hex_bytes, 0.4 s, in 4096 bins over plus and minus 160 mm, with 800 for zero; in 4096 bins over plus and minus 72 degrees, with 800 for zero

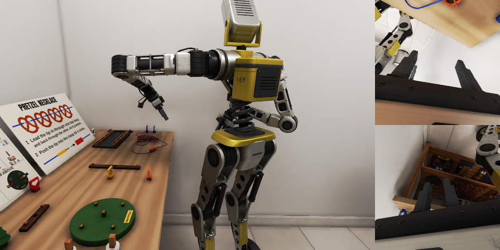R 191 389 1172, -45 89 3, 43 25 -87, 25. L -124 284 1173, 49 86 16, -31 0 95, 77. Base. Camera 1208, 1 27 96, 100 -4 0

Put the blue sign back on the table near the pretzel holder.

7FB7FF802800800800C698078007FB7FB8017F44CD8008007B5
